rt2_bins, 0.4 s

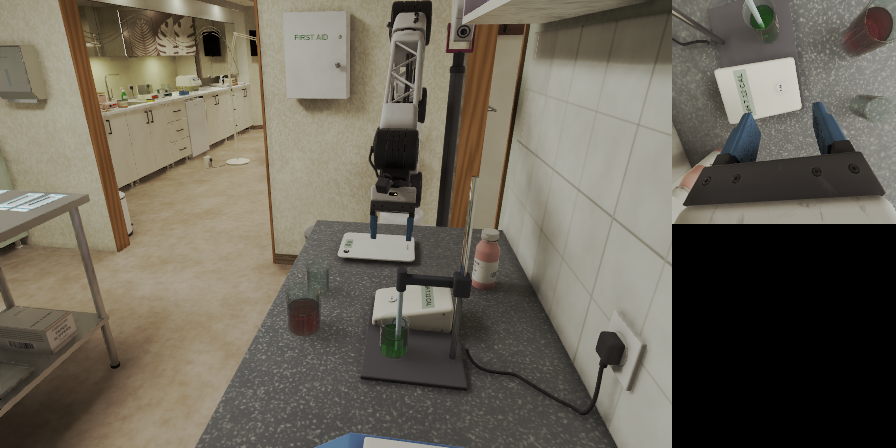R 855 -26 183, 43 -1 -90, -2 -100 0, 65. Camera 1686 -11 553, -91 -15 -39, -16 99 -1

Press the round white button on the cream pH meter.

0 123 129 134 128 127 128 0
